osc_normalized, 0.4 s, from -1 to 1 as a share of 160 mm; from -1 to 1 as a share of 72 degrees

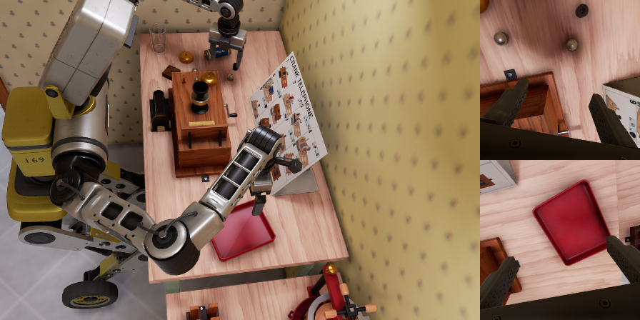R 460 -221 922, 0 0 -100, 0 -100 0, 110. L 469 306 871, 1 0 -100, 90 -43 1, 76. Base. Camera 253 -725 1844, 17 54 -83, 98 -16 10

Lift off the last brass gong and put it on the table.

[0.000, 0.000, 0.000, 0.000, 0.000, 0.000, -1.00, -0.310, -0.367, 0.177, -0.002, 0.000, -0.183, -0.39, 0.000, 0.000, 0.000]
